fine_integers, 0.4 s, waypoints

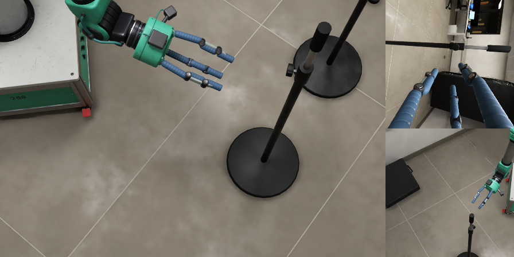R 542 669 852, 43 86 -27, -55 49 68, 64. Camera 1028 560 1959, -31 3 -95, 12 99 -1
54232,66930,85188,-3297,20305,12631,6377

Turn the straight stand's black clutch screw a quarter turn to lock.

52784,77221,83400,-3004,17942,15705,6376
